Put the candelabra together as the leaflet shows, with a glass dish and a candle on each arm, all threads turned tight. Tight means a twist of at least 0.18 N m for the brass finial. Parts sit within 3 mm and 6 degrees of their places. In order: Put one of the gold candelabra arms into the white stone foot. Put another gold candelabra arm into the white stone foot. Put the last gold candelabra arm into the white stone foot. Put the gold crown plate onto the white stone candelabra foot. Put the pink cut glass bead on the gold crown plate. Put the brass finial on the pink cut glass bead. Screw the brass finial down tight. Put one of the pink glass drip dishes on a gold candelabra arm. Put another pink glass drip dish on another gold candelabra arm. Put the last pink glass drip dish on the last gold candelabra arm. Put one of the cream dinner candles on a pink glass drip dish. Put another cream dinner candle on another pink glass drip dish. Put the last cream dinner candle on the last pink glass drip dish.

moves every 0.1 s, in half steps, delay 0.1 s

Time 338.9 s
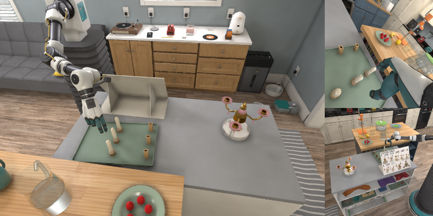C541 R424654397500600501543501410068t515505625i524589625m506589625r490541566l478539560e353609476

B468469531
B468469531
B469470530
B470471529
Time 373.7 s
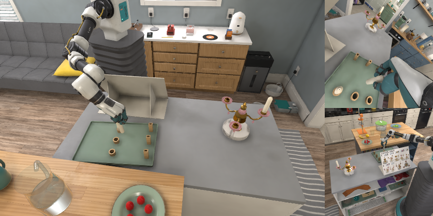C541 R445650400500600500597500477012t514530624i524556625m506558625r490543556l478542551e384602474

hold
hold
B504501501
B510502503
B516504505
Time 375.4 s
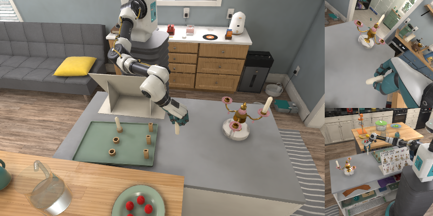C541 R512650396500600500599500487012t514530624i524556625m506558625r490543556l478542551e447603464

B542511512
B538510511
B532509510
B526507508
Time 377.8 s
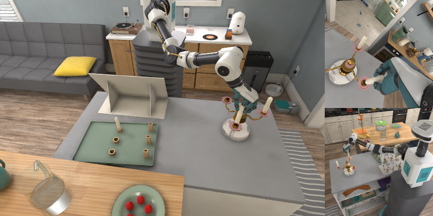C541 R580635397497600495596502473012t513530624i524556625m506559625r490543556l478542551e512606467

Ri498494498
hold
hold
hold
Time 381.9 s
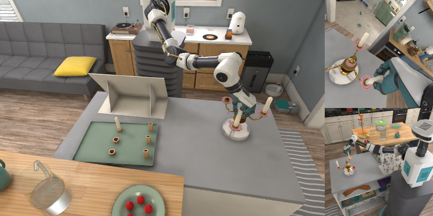C541 R580640397497600497596502472012t515530625i524556626m506558625r490543556l478542551e512606468

R499510504
R497514503
R497510503
R499504504
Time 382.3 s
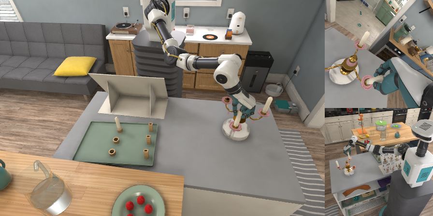C541 R580642397497600497596502472012t515530625i524556626m506558625r490543556l478542551e513607468

hold
R497498506
hold
hold
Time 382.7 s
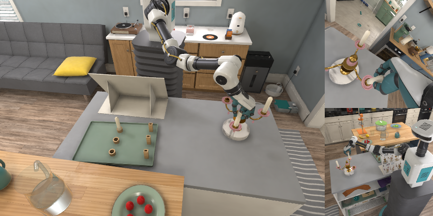C541 R580643397497600497596502472012t515530625i524556626m506558625r490543556l478542551e513607468

Rt501505499i499497499m500498499
Rt500501500i500500501m500499500
Rt500498500i500502500m500502500
Rt500496500i500504500m500504500
Rt500490500i500515499m500512500r500499502l500499501
Rt501490500i500516499m500513500r500500504l500500503
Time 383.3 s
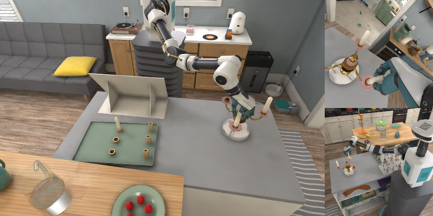C541 R580643397497600497596502472016t514527625i524558626m506560625r490543556l478542551e512607468

Rt501496500i500511499m500509500r500499504l500499503
Rt500501500i500503500m500503500r500497504l501498506
Rr500497504
Rt500502500r500499503l500500503
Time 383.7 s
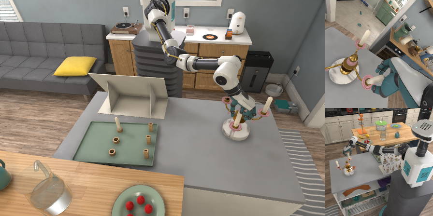C541 R580643397497600497596502472037t515520625i524572625m506572625r490542560l478540555e512607468

Rr500500502l500500502
R499494504r500500502
R499482504r500500502
R499462504r500500502
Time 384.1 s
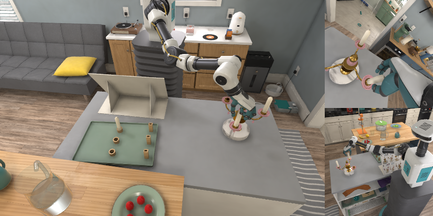C541 R580643397497600497596502472034t515522625i524571626m506572625r490540564l478539559e512607468

R497438503
R496420504r500500501
R480426509500494500500
R455448517499482499500
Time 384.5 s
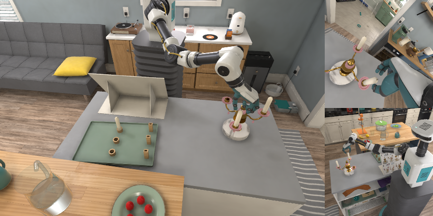C541 R580631397497600497596502472034t515522625i524571626m506572625r490540566l478539559e513604467

R429484523500472500500
R414512527501466499500
R418526529501466499500
R432530526501470499500
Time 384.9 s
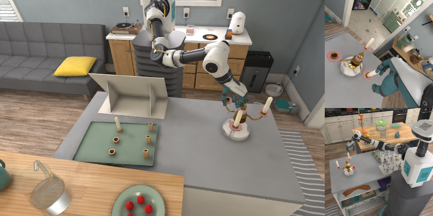C541 R566630401498600496600502492034t515522625i524571626m506572625r490540566l478539559e496602462

R451526522501478499500
R466520517503486500500
R480510511501492501500
R490502507500496500500
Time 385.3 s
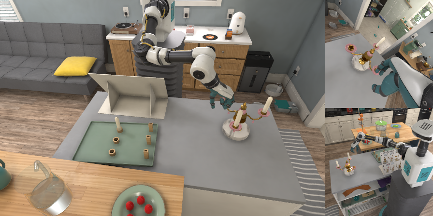C541 R557634404499600496600502505034t515522625i524571626m506572625r490540566l478539559e478595459

hold
hold
hold
hold
B501501494
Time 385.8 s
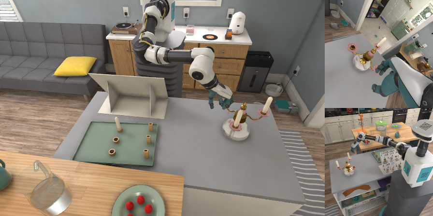C541 R556635405499600496600502507034t515522625i524571626m506572625r490540566l478539559e476593459

B503502484
B505503472
B506504461
B508505451
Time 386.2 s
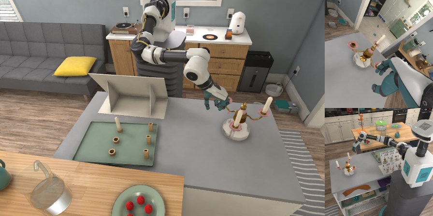C541 R549635402499600496600502502034t515522625i524571626m506572625r490540566l478539559e472593460

B510506441
B512507433
B512507428
B513507424
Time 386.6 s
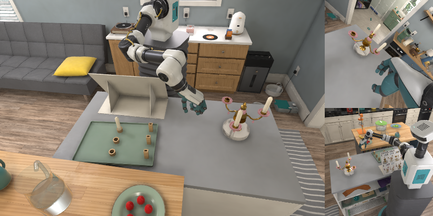C541 R523635397498600496599501485034t515522625i524571626m506572625r490540566l478539559e457593467

B513508422
B514508420
B513508422
B513507425
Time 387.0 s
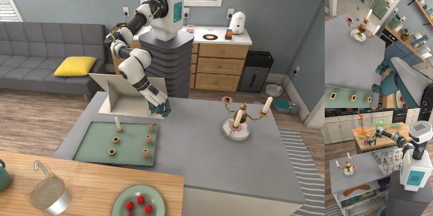C541 R486635397497600497593501463034t515522625i524571626m506572625r490540566l478539559e437593481

B512507430
B511506437
B509506445
B508505455
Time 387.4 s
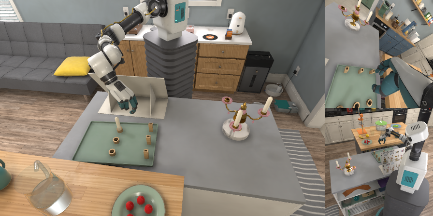C541 R453635405497600498583501444034t515522625i524571626m506572625r490540566l478539559e423593497

B506504465
B504502477
B502501489
hold
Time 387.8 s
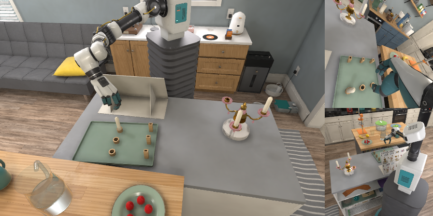C541 R437635411496600498577501436034t515522625i524571626m506572625r490540566l478539559e417593506

hold
hold
R501510510500498500500
R500524517501494499500
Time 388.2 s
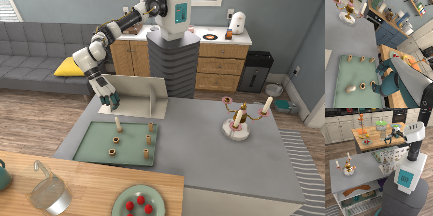C541 R436635412496600498576501435034t515522625i524571626m506572625r490540566l478539559e417593506

R496542524501490499500
R493554530500488497500
R492568537501488496500
R493572538503486497500
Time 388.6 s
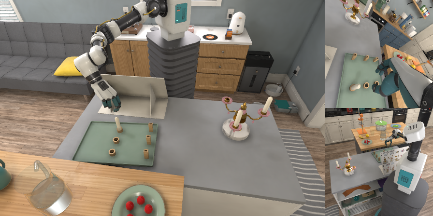C541 R435644415498600498580501440034t515522625i524571626m506572625r490540566l478539559e415592508

R495570534503488497500
R497560525501490499500
R499546516
R501532507
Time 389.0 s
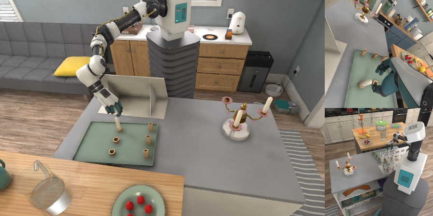C541 R434658421500600500585500447034t515522625i524571626m506572625r490540566l478539559e414596511

R503516503
hold
R501496504500500500500
hold
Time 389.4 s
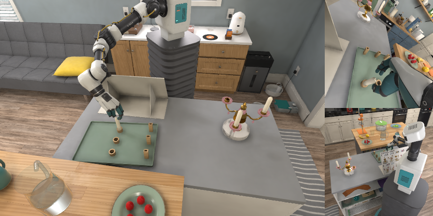C541 R434663422500600500585500448034t515522625i524571626m506572625r490540566l478539559e416600511

hold
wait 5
R503510503
R501526501
R503538503
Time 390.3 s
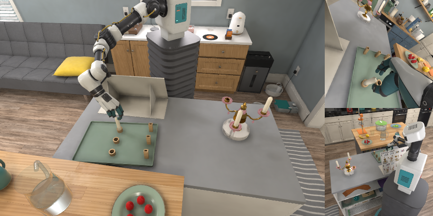C541 R434664422500600500585500448034t515522625i524571626m506572625r490540566l478539559e416600511

R501540501
R503536503
R503528503
R500514503
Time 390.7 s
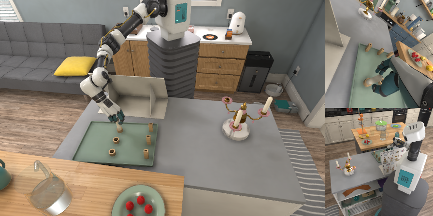C541 R434673422500600500585500448034t515522625i524571626m506572625r490540566l478539559e420607510

hold
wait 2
Rt500506500i500494500m500495500
hold
Rt500506500i500494500m500495500
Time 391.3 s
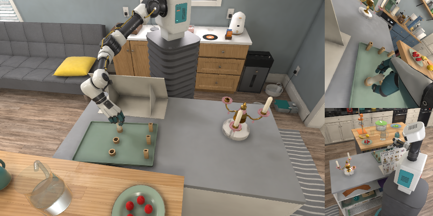C541 R433674421500600500585500448032t515523625i524570626m506571625r490540566l478539559e422609509

Rt500506500i500494500m500495500
Rt500505500i500494500m500495500
Rt500505500i500494500m500495500
Rt500506500i500493500m500495500
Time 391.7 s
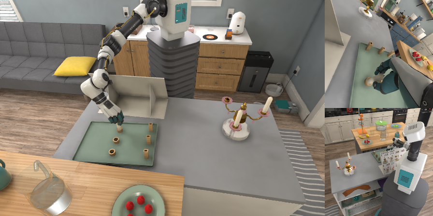C541 R433674421500600500585500448017t515531625i524562626m506564625r490540566l478539559e422609509

R503496503t500501499i499499499m500495500
Rt500503499i499497499m500499500
Rt501509497i499495498m500498498
Rt501515496i499492498m500496498r500500497l501500498
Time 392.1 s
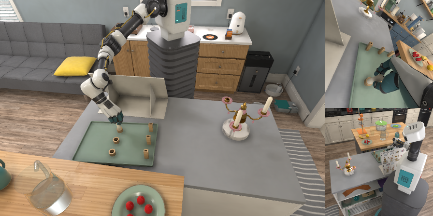C541 R434674421500600500585500448014t515531625i524560626m506560626r490540566l478539559e422609509

Rm500495498
Rt501513497r500500497l501501497
Rt502512497r500500497
Rr500500497l501500498
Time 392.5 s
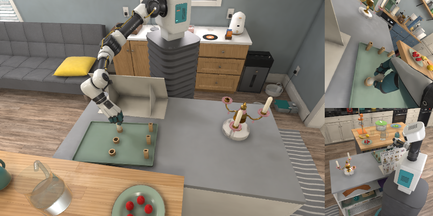C541 R434674421500600500585500448012t514533625i525559626m507561626r490540563l479539557e422609509

Rr500500497l500500498
hold
R503492503r500501497l500500498
R503476503
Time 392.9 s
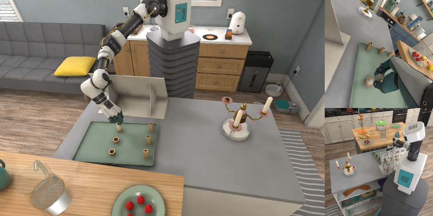C541 R434674421500600500585500448012t515533625i525559626m507561626r490540560l479540554e422609509

R504458504r500501498l500501498
R517448506499498501500
R537448508500496500500r499501498
R568456514500492500500
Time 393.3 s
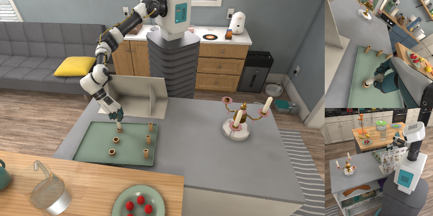C541 R436667422500600500586500448012t515533625i525559626m507561626r490541557l479541552e418604510

R595464515500490500500r500501499l500501499
R609470518500486500500
R613470516500486497500r500502499
R613470516500486497500
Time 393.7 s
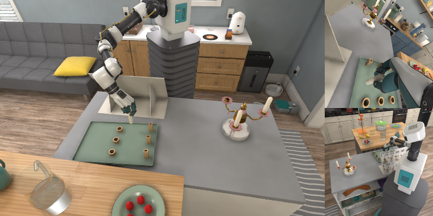C541 R454660425500600500590500455012t515533625i525559626m507561626r490542556l478542551e416602512

R615470518499488499500
R612472518500488500500
R613472516500488500500
R613472516501486499500
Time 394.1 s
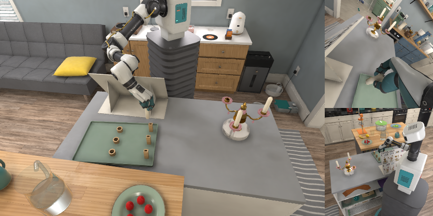C541 R476655428500600500593500463012t515533625i525559626m507561626r490543556l478542551e424612510

R615470518500486500500
R613470516500486500500
R615470518500486500500
R612472518500486500500
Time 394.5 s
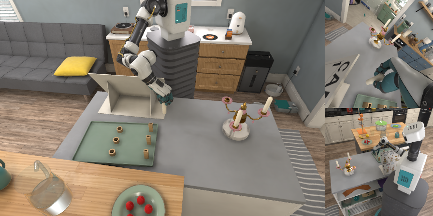C541 R499650432501600500596499473012t515533625i525559626m507561626r490543556l478542551e443626505

R612472518500488500500
R612470518500488500500
R612470518500486500500
R613470519499486499500t503512496m499494497
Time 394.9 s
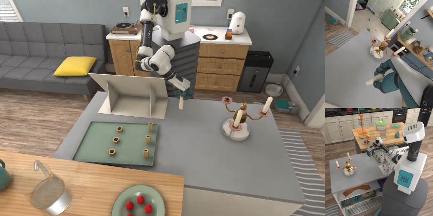C541 R522645435501600500598499481012t515533625i525559626m507561626r490543556l478542551e468634502

R612470518499486499500
R612470518500488500500
R612470518500488500500
R612470518500486500500
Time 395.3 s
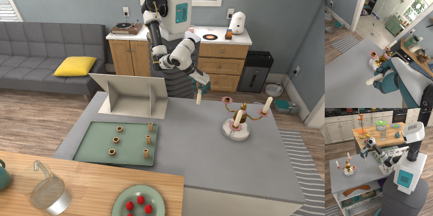C541 R544639438501600501600499490012t515533625i525559626m506560625r490543556l478542551e494633501

R610470519499486499500
R610470519497486500500
R610472519497488500500
R601476518500488500500t502513496i498492497
